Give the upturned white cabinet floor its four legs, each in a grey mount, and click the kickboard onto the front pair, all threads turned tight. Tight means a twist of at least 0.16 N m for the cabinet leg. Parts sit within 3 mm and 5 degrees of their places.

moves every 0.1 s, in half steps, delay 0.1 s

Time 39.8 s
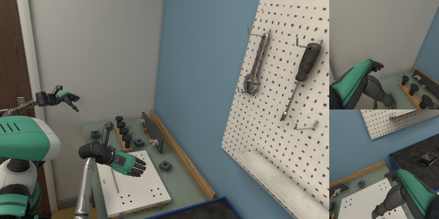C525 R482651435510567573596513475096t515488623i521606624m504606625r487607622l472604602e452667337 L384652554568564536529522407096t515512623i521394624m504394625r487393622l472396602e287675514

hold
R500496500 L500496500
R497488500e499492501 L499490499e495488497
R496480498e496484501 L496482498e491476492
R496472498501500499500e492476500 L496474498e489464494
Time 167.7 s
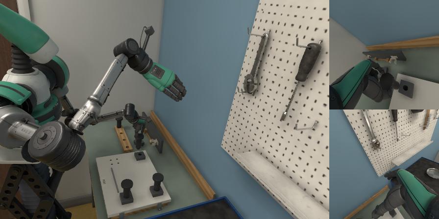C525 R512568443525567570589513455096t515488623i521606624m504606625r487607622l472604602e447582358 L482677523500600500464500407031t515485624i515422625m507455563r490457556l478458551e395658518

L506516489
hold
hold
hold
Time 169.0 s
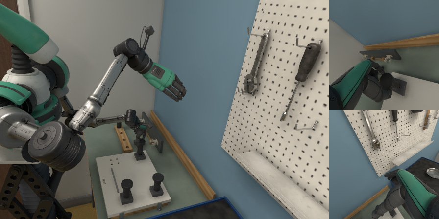C525 R512568443525567570589513455096t515488623i521606624m504606625r487607622l472604602e447582358 L484682519501600501464501407031t515485624i515422625m507455563r490457556l478458551e395658516

L500508500t503479496
L500506500
hold
L499506501500500500500
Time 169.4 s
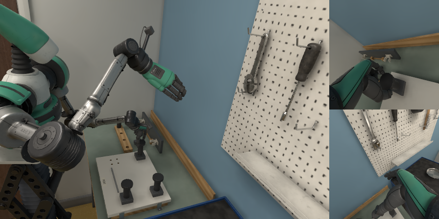C525 R512568443525567570589513455096t515488623i521606624m504606625r487607622l472604602e447582358 L485684519501600501463501407031t516485624i516423625m507455563r490457556l478458551e395658516

L500500503
hold
hold
hold
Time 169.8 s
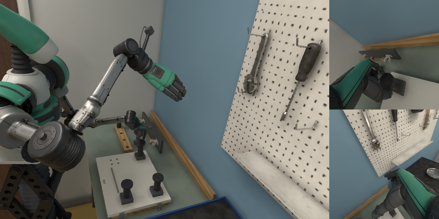C525 R512568443525567570589513455096t515488623i521606624m504606625r487607622l472604602e447582358 L485683519501600501463501407031t516485624i516423625m507455563r490457556l478458551e395658516

hold
hold
L501502501500520500500
L503502503500554500500
L503500503500582500500
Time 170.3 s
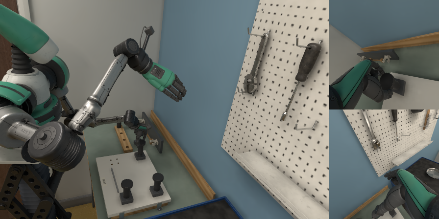C525 R512568443525567570589513456096t515488623i521606624m504606625r487607622l472604602e447582358 L485684519501600501453501412031t517485624i515423625m507455563r490457556l478458551e394659518

L501500501500598500500
L503500500500604500500
L503500500499606499500t500479496i502520496
L503500500499606499500
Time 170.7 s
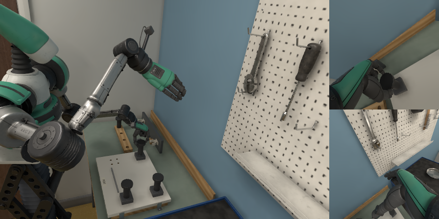C525 R512568443525567570589513456096t515488623i521606624m504606625r487607622l472604602e447582358 L485684519500600501406500465031t518485624i515423625m507455563r490457556l478458551e385657533

L501500499499606499500
L501500499497606497500
L500500497497606497500t499479496
L499500499499606499500
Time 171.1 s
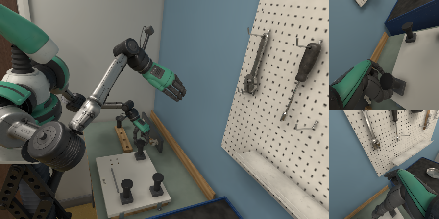C525 R512568443525567570589513455096t515488623i521606624m504606625r487607622l472604602e447582358 L485684518500600501409499542031t517485624i515423625m507455563r490457556l478458551e384648550

L499500499499606499500
L499500499497608497500
L499500499499608499500
L496500498499606499500
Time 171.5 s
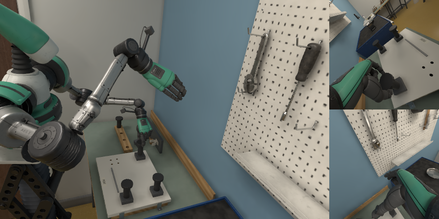C525 R512568443525567570589513455096t515488623i521606624m504606625r487607622l472604602e447582358 L485685518500600501466500594031t516485624i515423625m507455563r490457556l478458551e396640553

L497500500500606500500
L497502500500606500500
L496504501501606499500
L496504501501604499500
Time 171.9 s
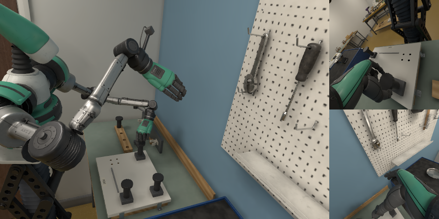C525 R512568443525567569589513455096t515488623i521606624m504606625r487607622l472604602e447582358 L484685518500600500544500590031t515485624i515423625m507455563r490457556l478458551e415633546

L494504503500598500500
L496504504500590500500
L497504503501562499500
L497504503500526500500
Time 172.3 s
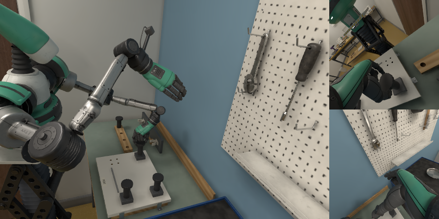C525 R512568443525567570589513455096t515488623i521606624m504606625r487607622l472604602e447582358 L484685519500600500591500541031t515485624i515423625m507455563r490457556l478458551e428625535

L496504501500506500500
hold
L499504501
hold
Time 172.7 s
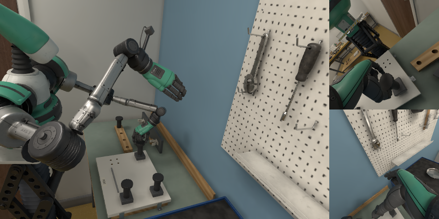C525 R512568443525567570589513455096t515488623i521606624m504606625r487607622l472604602e447582358 L484685519500600500594500535031t515485624i515423625m507455563r490457556l478458551e428624534

Lt502481497i502518497e503494503
L500506497t501491499i501508499
L503506497501496501500t500501500i500499500
L503504497501480501500e500496506
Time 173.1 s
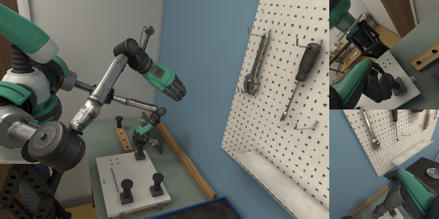C525 R512568443525567570589513455096t515488623i521606624m504606625r487607622l472604602e447582358 L484685519500600500594500535032t515486624i515423625m507455563r490457556l478458551e429623534

L500502500500456500500t500501500i500498500
L499500501500428500500t500501500i500498500
L499498501500408500500t500503500i500496500
L500498500499398501500t501509500i500491500m500501505r500500503l500502504e430532563
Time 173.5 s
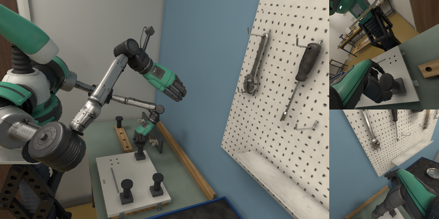C525 R512568443525567570589513456096t515488623i521606624m504606625r487607622l472604602e447582358 L484685519499600501573500569036t514489624i515420625m507455563r490457556l478458551e426625539

L500498500497394500500i500491500m500500506r500501504l500501503
L500498497499394499500m500500506r500502507l501502505
L500498497500394500500m500500505l500500503e407538546
L503496497500394500500i500499500m499501505r500499503l500500503
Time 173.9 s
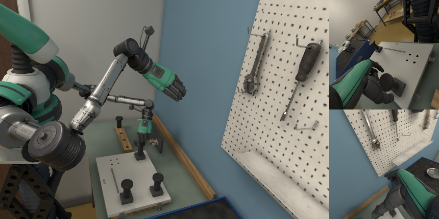C525 R512568443525567570589513456096t515488623i521606624m504606625r487607622l472604602e447582358 L484685518499600501503499600049t515497624i515411625m507455570r490459562l478460556e410632552

L504496499500394500500r500500502l500500502
L503498500499394499500
L501498501499396499500t500499500m500500501r500501502l501500501
L501498501500396500500l501500501e449518503
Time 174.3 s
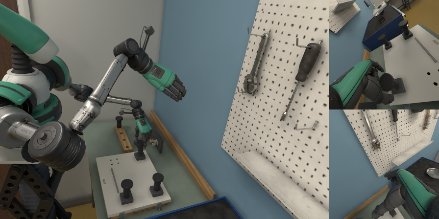C525 R512568443525567570589513456096t515488623i521606624m504606625r487607622l472604602e447582358 L485685518499600501431499573049t515497624i515410625m506456574r490459565l478460558e392636559

L501498501501396499500
L501498501501396499500l500501501
L499498501501394499500
L497500500501394499500
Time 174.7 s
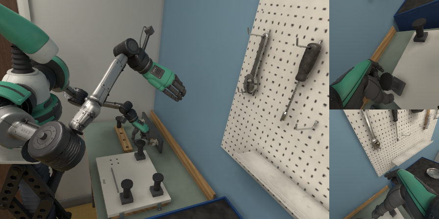C525 R512568443525567570589513456096t515488623i521606624m504606625r487607622l472604602e447582358 L485685518499600500400499504048t515497624i515410625m506456574r490460566l479461559e384642557

L497500497503394500500t500497500i500502500
L500500497501394501500t500493500i500506500
L501500499501396501500
L500500500504408502500t500494500i500506500
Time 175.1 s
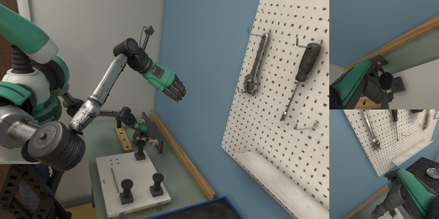C525 R512568443525567570589513455096t515488623i521606624m504606625r487607622l472604602e447582358 L484685518500600498427499432042t515492624i515414625m506456574r490460566l478461559e389653540

L501500501504426502500t500495500i500506500
L501500501501452501500i500505500
L499498501501480501500t500496500i500505500
L499498501t500501500i500505500
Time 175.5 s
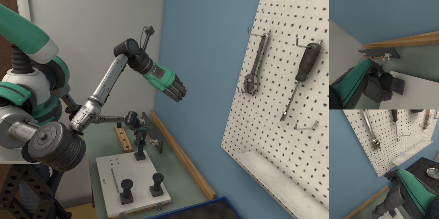C525 R512568443525567570589513455096t515488623i521606624m504606625r487607622l472604602e447582358 L485685518500600500466500406034t515487624i515420625m506456574r490460566l478461559e398655526

Lt500499500i500502500
Lt501490499i501509499m500500498r500500498l500499499
L500500500500520500500t501481498i501515498m500500497r500500497l501500497
L501500501500546500500t501479497i502519497m500500497r500500497l501499497
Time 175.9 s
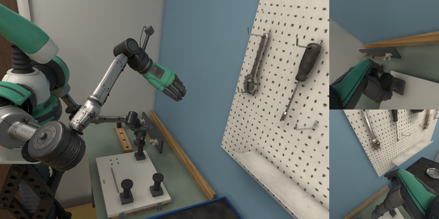C525 R512568443525567570589513455096t515488623i521606624m504606625r487607622l472604602e447582358 L485685519500600500464500407032t515486624i515423625m506456573r490459565l478461559e398655525

L501498501499570499500t501478497i502521496m500500497r500500497
L501498501499590499500m500500497r500500497l501500498e452482581
L503498500499602499500m500500497r500500497l500500498
L503498500499606499500m500500497r500500497l500500498
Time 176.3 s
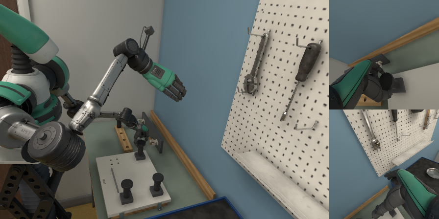C525 R512568443525567570589513456096t515488623i521606624m504606625r487607622l472604602e447582358 L485685519499600500419499441031t515485624i515423625m506456569r490460561l479460555e391654537

L504496499497604497500
L503496497497604497500m500500497r500499497l500499498
L503496497497604497500
L500496497497604497500m501500497l500499498
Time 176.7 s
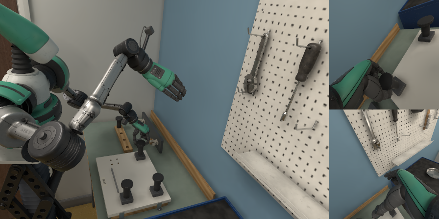C525 R512568443525567570589513456096t515488623i521606624m504606625r487607622l472604602e447582358 L485685518498600501401498515031t515485624i514423625m506456566r490459558l479460553e385644554

L500496497497604497500m500499498r499499499
L500496497497604497500
L500496497497606497500
L499496496496606498500t500478496r500499499l500499499
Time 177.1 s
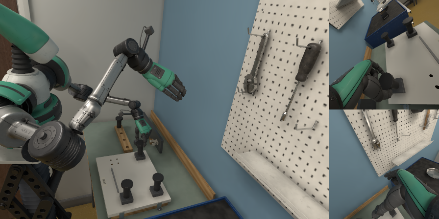C525 R512568443525567570589513455096t515488623i521606624m504606625r487607622l472604602e447582358 L485686518499600502440498580031t515485624i514423625m506455563r490458557l478459552e391636560

L499498496496606498500
L497498497499606499500
L497498497499606499500
L497498497499606501500
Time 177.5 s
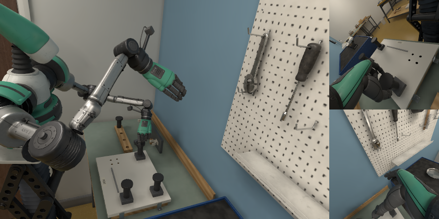C525 R512568443525567569589513455096t515488623i521606624m504606625r487607622l472604602e447582358 L484686518500600501515499599031t515485624i514423625m506455563r490457556l478458551e408633553

L496498498499606501500
L494500497500604500500
L493500498500592500500
L494500500501576501500t501481497i502519497e537470464
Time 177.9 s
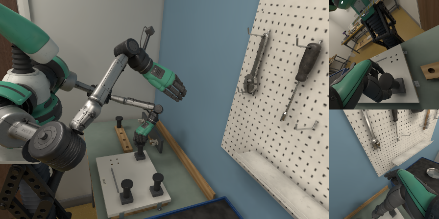C525 R512568443525567569589513455096t515488623i521606624m504606625r487607622l472604602e447582358 L484686518501600500579499561031t514485624i515423625m506455563r490457556l478458551e424626540

L499500501500548503500t500491499i501508499
L503500503t500499500i500499500
L501498501500484503500t500501500i500499500
L500496503501456501500t500501500i500498500
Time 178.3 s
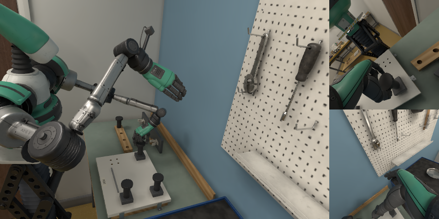C525 R512568443525567570589513455096t515488623i521606624m504606625r487607622l472604602e447582358 L484686519500600500593500538033t514487624i514422626m506455563r490457556l478458551e430621535

L499496501501430501500t500502500i500498500e468514545
L499496501500410500500t501503500i500496500
L500496500499398501500t501509500i500491500m500501505r500500503l500502503
L499496499499394501500i500490500m500502507r500501504l500501503
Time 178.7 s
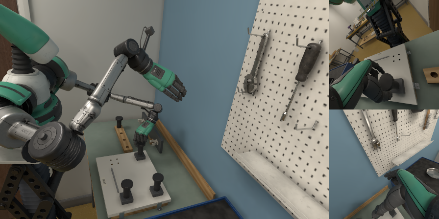C525 R512568443525567570589513456096t515488623i521606624m504606625r487607622l472604602e447582358 L484686519500600501558499581038t514490624i514418626m506455563r490457556l478458551e423625543

L500498497499396501500m500501507r500502507l501502506
L500498497500396500500t501502500i501498500m500500506r500501504l501500504
L500498497500394500500t501500500r500500504l500500503e411510554
L501498499500394500500r500500502l500500502
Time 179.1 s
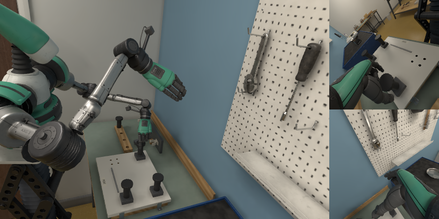C525 R512568443525567570589513456096t515488623i521606624m504606625r487607622l472604602e447582358 L484686518499600501484499599049t515497624i515410626m506457573r490459563l478460557e406631556

L503498500499396499500m500500501r500500502
L503498500499400499500r500500502e440508520
L501498501500402500500l501500501e452524500
L501500501500400500500r500501501
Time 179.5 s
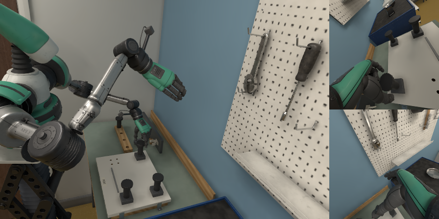C525 R512568443525567570589513456096t515488623i521606624m504606625r487607622l472604602e447582358 L485685518499600500420499560048t515497624i515410626m506457574r490459565l478460558e390632563

L500502500501398499500l500501501
L499500501503398500500
L497500500503396500500
L497500497503394500500
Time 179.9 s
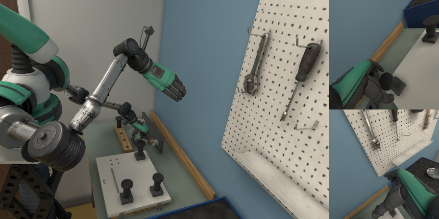C525 R512568443525567570589513455096t515488623i521606624m504606625r487607622l472604602e447582358 L485685518499600499401499488048t515497624i515410626m506457574r490460566l478461560e386640558

L497500497501394501500t500495500i500504500
L499502499503396503500
L500502500503406503500t500495500
L501502499504422502500t500496500i500504500
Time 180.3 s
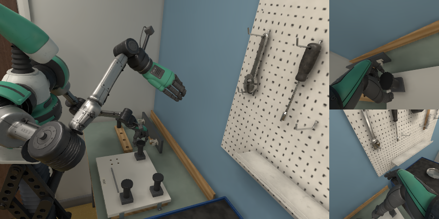C525 R512568443525567570589513455096t515488623i521606624m504606625r487607622l472604602e447582358 L484685518500600499438499422042t515493624i515413626m506457574r490460566l478461560e392651541

L501500501504446502500t500496500
L500498500501476501500t500496500i500504500
Lt500496500i500504500
Lt500497500i500504500
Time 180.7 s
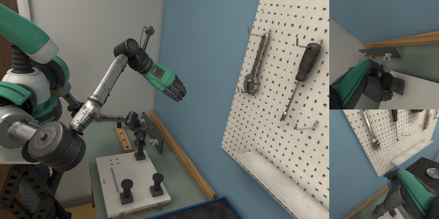C525 R512568443525567570589513455096t515488623i521606624m504606625r487607622l472604602e447582358 L485685519500600500466500406036t515488624i515418626m506457574r490460566l478461560e399653530

Lt500497500i500505500
Lt500502500i500505500
L500500500500520500500t500498500i500503500
L501500501500554500500t500489499i500509499m500500498r500500498l501500498
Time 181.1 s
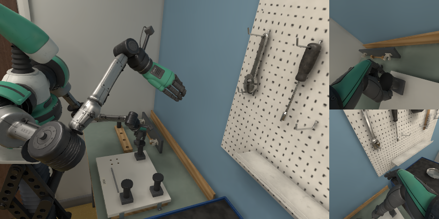C525 R512568443525567570589513455096t515488623i521606624m504606625r487607622l472604602e447582358 L485685519500600500464500407033t515488624i515422626m506457574r490460566l478461560e399653530

L501500501500582500500t501480497i502516497m500500497r500500497e455484576
L503498500499600499500t500479497i502519496m500500497r500500497l501499497
L501498499499610499500t501478496i503521495m500500497r500500497
L503496497499612499500m500500497r500500497l501500498
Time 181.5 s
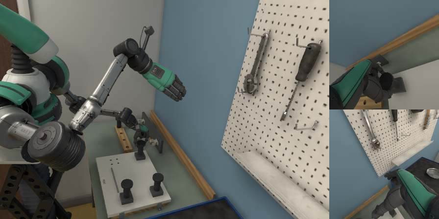C525 R512568443525567570589513456096t515488623i521606624m504606625r487607622l472604602e447582358 L485686519499600501415499447030t516485624i515423625m506457571r490460563l479460557e391650543

L503496497497610497500m500500497r500500497l500500498e476438581
L503496497497610497500m500500497r500500497l500500498
L502496496497610497500
L502496496496606498500m500500497r500499497l500499498e532434541
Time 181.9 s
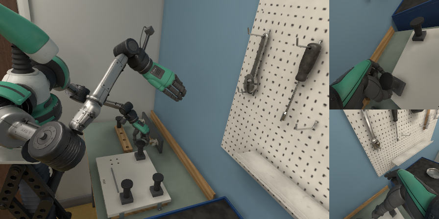C525 R512568443525567570589513455096t515488623i521606624m504606625r487607622l472604602e447582358 L485686518499600502404498527030t516485624i516423625m506457567r490460559l479460554e386638560

L499496499496600498500e547438528
L501496501497596497500
L501496499497598497500m500499498r500499499l500499498
L499498496496604498500
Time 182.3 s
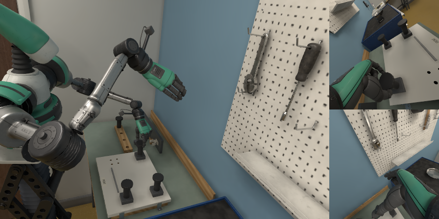C525 R512568443525567569589513455096t515488623i521606624m504606625r487607622l472604602e447582358 L485686518500600502448498585030t516485624i516423625m506457564r490459557l478459552e395627565

L496498496497608500500
L496498496499610499500m500499499r499499499
L497498497499612499500e594472437
L496500498500612500500
